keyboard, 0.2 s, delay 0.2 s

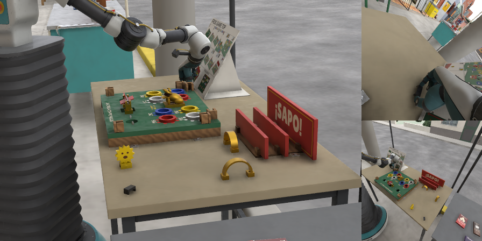R -1 583 2214, 0 100 0, -46 0 89, 16, tips 15 25 124, 15 69 125, 6 43 74, -10 40 66, -21 39 60. Base. Camera 600, -1 31 95, 100 4 0

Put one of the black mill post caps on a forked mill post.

> x16 thumb 1 8 -2 index 1 -6 -2 middle 0 0 -3 ring 0 0 -3 little 0 1 -2
